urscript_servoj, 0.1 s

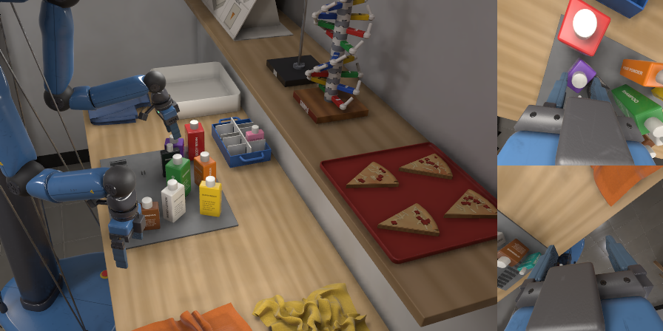R joints 13 4 110 0 -115 -13, 439 -299 195, 0 0 -100, 0 -100 0, 94. L joints 19 -17 122 -6 -91 22, 354 332 150, 19 17 -97, 67 -74 0, 46. Torso joints 775. Base. Camera 869 -1129 1133, -12 80 -59, 98 18 4
servoj([0.2271, 0.0740, 1.9244, -0.0004, -1.9984, -0.2274]) # right
rq_move(0) # right
servoj([0.3260, -0.2997, 2.1261, -0.1011, -1.5888, 0.3915]) # left
rq_move(130) # left
set_torso([0.775])
set_base([0.000, 0.000, 0.0000])

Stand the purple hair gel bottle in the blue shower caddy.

servoj([0.3257, -0.3043, 2.0788, -0.1010, -1.5381, 0.3968]) # left
set_base([0.000, 0.000, -0.0005])
